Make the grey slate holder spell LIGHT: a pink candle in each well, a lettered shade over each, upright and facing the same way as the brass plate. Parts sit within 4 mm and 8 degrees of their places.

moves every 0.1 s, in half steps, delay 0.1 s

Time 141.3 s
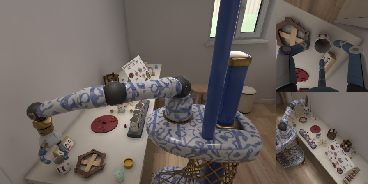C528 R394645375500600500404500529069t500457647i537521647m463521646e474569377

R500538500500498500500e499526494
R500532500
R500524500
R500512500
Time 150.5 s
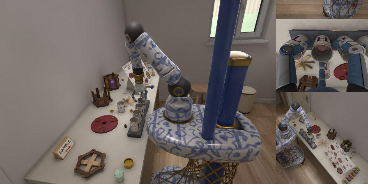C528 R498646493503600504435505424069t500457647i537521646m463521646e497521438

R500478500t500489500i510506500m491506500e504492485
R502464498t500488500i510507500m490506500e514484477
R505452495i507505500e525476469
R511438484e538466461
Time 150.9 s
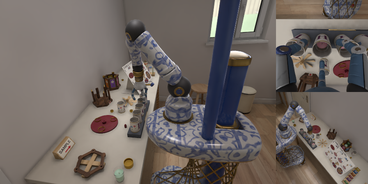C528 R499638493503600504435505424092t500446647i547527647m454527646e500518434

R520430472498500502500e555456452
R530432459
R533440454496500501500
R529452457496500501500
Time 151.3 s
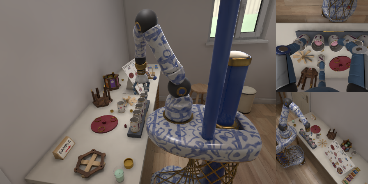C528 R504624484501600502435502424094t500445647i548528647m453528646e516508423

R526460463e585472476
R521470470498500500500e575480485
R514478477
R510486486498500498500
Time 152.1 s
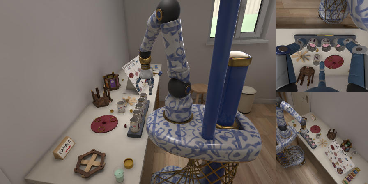C528 R509616476500600501435500424094t500445647i548528647m452528646e532503417

hold
hold
hold
hold
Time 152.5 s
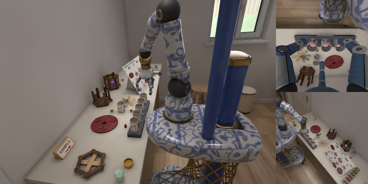C528 R509616476500600500435500424094t500445647i548528647m452528646e532503417

hold
hold
hold
hold
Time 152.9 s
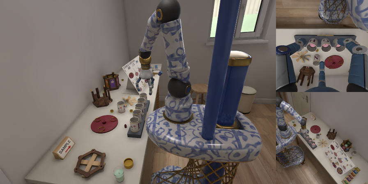C528 R509616476500600500435500424094t500445647i548528647m452528646e532503417

done
